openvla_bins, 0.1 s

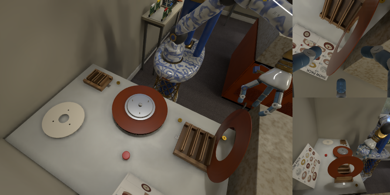R 414 30 534, -32 81 49, 87 45 -19, 74, tips 0 -45 147, 39 22 147, -39 22 147. Base. Camera 810, 8 -56 -82

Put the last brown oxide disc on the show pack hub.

126 136 132 128 128 128 133 128 128 128 128 128 128 128 128 128 128 128 128
